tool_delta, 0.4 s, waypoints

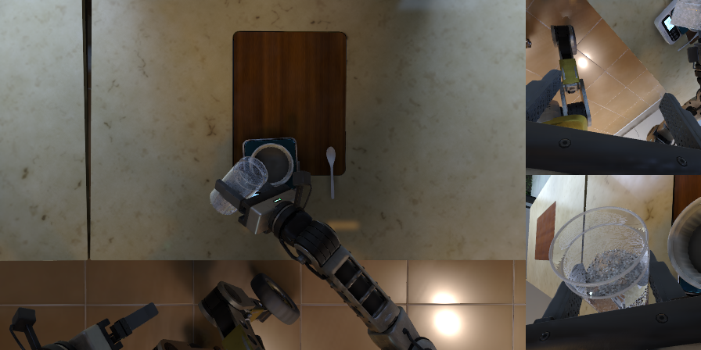R -41 944 -37, -69 54 48, 70 67 25, 61. L -209 773 -262, 40 91 9, 75 -38 54, 110. Camera 1075, 1 100 -3, 100 -1 0

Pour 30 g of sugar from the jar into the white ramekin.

R490504482503498509490 L500500500500500500500
